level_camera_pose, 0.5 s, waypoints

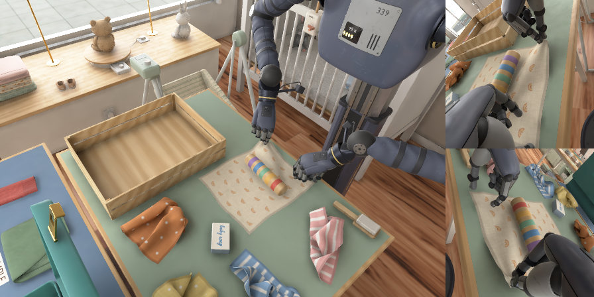R 175 763 771, 0 100 0, -14 0 -99, 0, tips 13 41 125, 17 52 126, 6 45 63, -10 43 56, -22 42 51. L 294 780 623, 0 100 0, 98 0 -19, 28, tips 15 -17 124, 15 -76 126, 7 -44 75, -10 -40 66, -21 -39 59. Base. Camera 1604, 2 72 69, 100 -3 0
R544691443500600500486500401000t500500500i500500500m500500500r500500500l500500500 L574695406500600500598500481028t500500500i500500500m500500500r500500500l500500500 B500500500

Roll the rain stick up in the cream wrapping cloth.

Rt503515495i502485494 L572696407500600500597500477029t500500501m500500499
